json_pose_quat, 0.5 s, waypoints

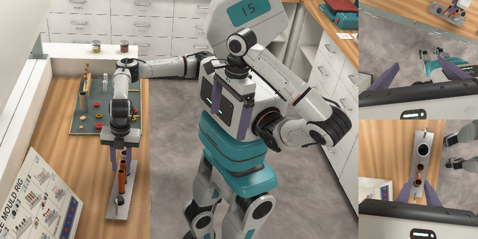R 487 -40 142, 0 0 -100, -86 51 0, 39. L 252 215 455, 0 0 -100, 0 -100 0, 128. Base. Camera 870 970 1169, -41 -69 -60, -88 47 7
{"right": {"position": [0.487, -0.040, 0.142], "rotation": [0.001, -0.497, 0.868, 0.000], "gripper": 0.039}, "left": {"position": [0.252, 0.215, 0.455], "rotation": [0.001, 1.000, 0.000, 0.000], "gripper": 0.128}, "base": [0.000, 0.000, 0.000]}

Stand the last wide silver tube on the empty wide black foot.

{"right": {"position": [0.456, -0.126, 0.199], "rotation": [0.000, -0.497, 0.868, 0.000]}, "left": {"position": [0.252, 0.215, 0.454]}}
